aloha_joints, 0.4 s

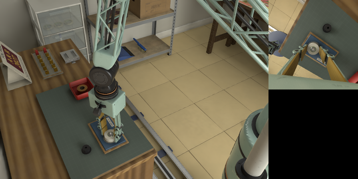R joints -47 45 124 1 11 -71, 457 458 60, 0 0 -100, 89 45 0, 59. Torso joints 214. Camera -187 709 921, 65 -37 -67, -50 -87 0
[-0.819, 0.785, 2.162, 0.015, 0.195, -1.237, 0.33, 0.214]

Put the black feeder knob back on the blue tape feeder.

[-0.819, 0.779, 2.164, 0.015, 0.198, -1.238, 0.37, 0.214]
